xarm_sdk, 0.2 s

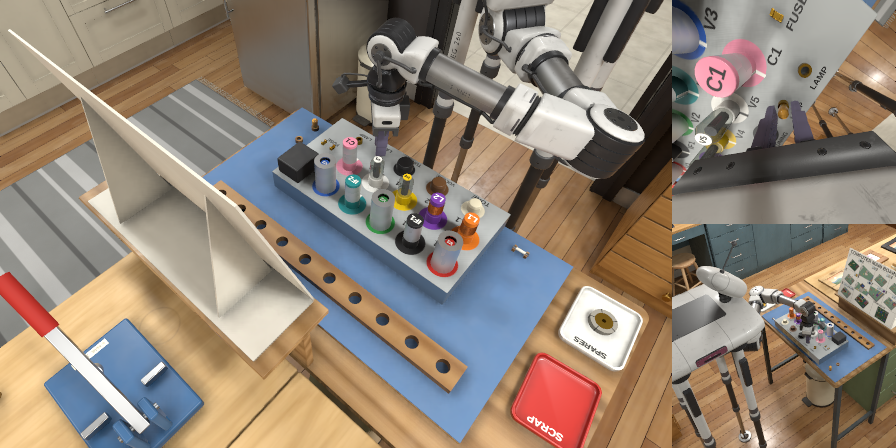R 565 -71 947, 0 0 -100, -76 -66 0, 21. Base. Camera 1123 299 1572, -45 -39 -80, -66 75 0
arm.set_servo_cartesian([564.9, -71.2, 947.4, -179.9, -0.1, -49.0])
arm.set_gripper_position(160)
base.move(0.0, 0.0, 0.0)

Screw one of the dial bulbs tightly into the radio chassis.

arm.set_servo_cartesian([565.0, -71.4, 947.6, -179.9, -0.1, -25.5])
base.move(-0.1, -0.2, 0.0)
